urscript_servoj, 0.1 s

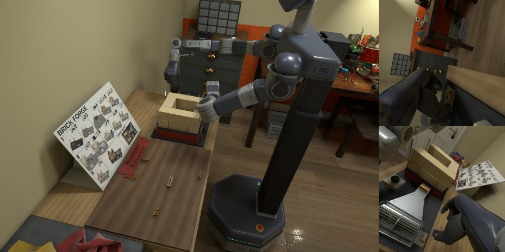R joints 30 77 -80 41 111 -84 -82, 591 -190 130, -6 0 -100, 0 100 0, 29, tips 15 17 124, 15 77 126, 6 44 74, -10 41 66, -21 39 60. L joints -2 57 -94 78 66 -32 -52, 369 -227 34, 41 -29 -86, 52 85 -4, 29, tips 15 -16 124, 15 -77 125, 6 -44 74, -9 -40 66, -21 -39 59. Torso joints 600. Base. Camera 282 1131 832, 12 -80 -59, -98 -20 8
servoj([0.5245, 1.3428, -1.3901, 0.7092, 1.9365, -1.4633, -1.4348]) # right
rq_move(179) # right
set_thumb([0.015, 0.017, 0.124]) # right
set_index([0.015, 0.077, 0.126]) # right
set_middle([0.006, 0.044, 0.074]) # right
set_ring([-0.010, 0.041, 0.066]) # right
set_little([-0.021, 0.039, 0.060]) # right
servoj([-0.0325, 1.0025, -1.6458, 1.3541, 1.1472, -0.5551, -0.9103]) # left
rq_move(178) # left
set_thumb([0.015, -0.016, 0.124]) # left
set_index([0.015, -0.077, 0.125]) # left
set_middle([0.006, -0.044, 0.074]) # left
set_ring([-0.009, -0.040, 0.066]) # left
set_little([-0.021, -0.039, 0.059]) # left
set_torso([0.600])
set_base([0.000, 0.000, 0.0000])

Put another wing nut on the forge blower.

rq_move(180) # right
set_thumb([0.014, 0.017, 0.124]) # right
set_middle([0.007, 0.044, 0.074]) # right
set_little([-0.021, 0.039, 0.059]) # right
servoj([-0.0311, 1.0071, -1.6428, 1.3608, 1.1460, -0.5613, -0.9048]) # left
set_ring([-0.009, -0.040, 0.065]) # left
